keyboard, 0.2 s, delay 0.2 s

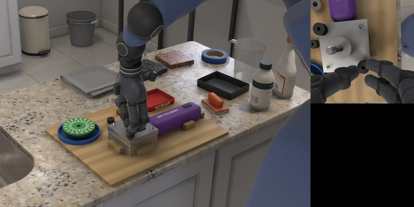R -40 757 1284, 0 99 13, 53 11 -84, 9, tips 0 -17 176, 15 15 178, -15 15 178. Base. Camera 1784, 2 47 88, 100 -4 0

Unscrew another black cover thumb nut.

> d1 r1 s1 e20 j3
